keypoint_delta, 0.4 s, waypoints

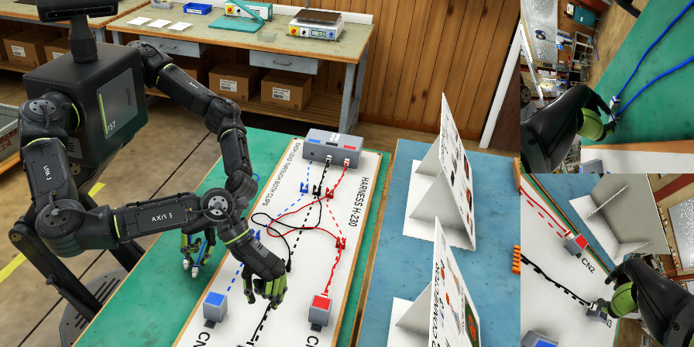R 20 755 653, -6 95 -32, 95 -4 -30, 19, tips 16 23 124, 15 71 125, 6 43 74, -10 41 66, -21 39 60. L -145 855 866, -4 85 -53, 100 1 -6, 6, tips 15 -31 124, 16 -60 124, 7 -44 73, -10 -41 65, -22 -39 59. Base. Camera 884, 1 56 83, 100 -2 0

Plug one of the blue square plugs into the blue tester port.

R500500500496500501504500499t500499500i500500500m500500500r500500500l500500500 L507512500506500500497500500t499501501i499495501m500500501r500500500l500500501 B500500500
